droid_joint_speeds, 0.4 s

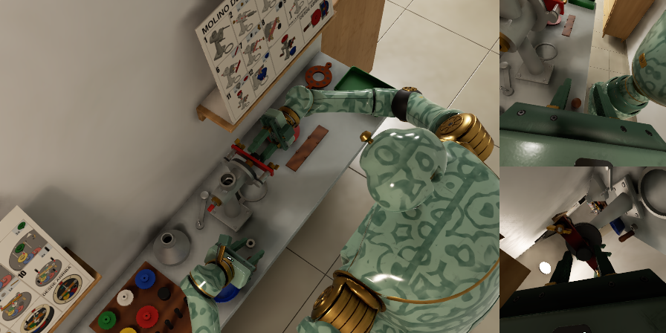R joints 51 33 -50 87 -59 62 12, 518 -26 952, -1 100 1, -42 0 -91, 41. L joints 30 71 -29 126 -87 71 -77, 374 187 933, -1 -80 -60, -100 1 0, 42. Torso joints 270. Base. Camera -8 537 2315, 33 -34 -88, -79 -61 -7

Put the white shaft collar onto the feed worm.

[-0.03, 0.13, 0.06, -0.01, 0.05, 0.15, -0.10, 0.63, 0.00, 0.00, 0.00, 0.00, 0.00, 0.00, 0.00, 0.61, 0.000, 0.000, 0.000, 0.000]
